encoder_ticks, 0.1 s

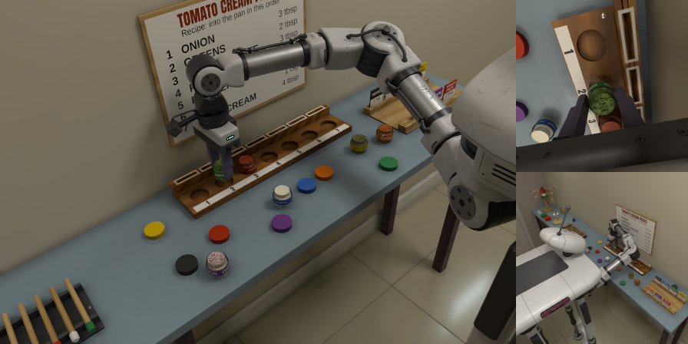R joints 19 112 -88 92 113 -91 163, 697 260 779, -1 0 -100, 100 1 -1, 40. Torso joints 365. Base. Camera 16 618 1379, 65 -43 -63, -61 -79 -8
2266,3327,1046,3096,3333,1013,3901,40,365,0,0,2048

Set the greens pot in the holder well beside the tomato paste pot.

2267,3317,1038,3105,3322,1023,3906,30,365,0,0,2048
